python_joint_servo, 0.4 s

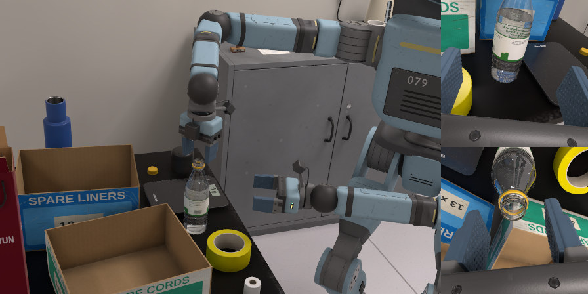R joints 97 64 -100 91 93 -86 -148, 615 -497 237, 0 0 -100, 10 100 0, 55. L joints 52 -10 -83 67 122 8 109, 555 -351 136, 38 -92 0, -92 -38 1, 94. Torso joints 281. Camera 1768 85 966, -80 -36 -48, -45 89 6
right.servo_j([1.692, 1.125, -1.749, 1.590, 1.618, -1.502, -2.583])
right.gripper.move(0.055)
left.servo_j([0.911, -0.177, -1.445, 1.169, 2.133, 0.148, 1.898])
left.gripper.move(0.094)
torso.move(0.281)

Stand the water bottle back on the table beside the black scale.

right.servo_j([1.825, 1.158, -1.694, 1.660, 1.678, -1.671, -2.542])
left.servo_j([0.952, -0.056, -1.531, 1.342, 2.236, 0.236, 1.870])
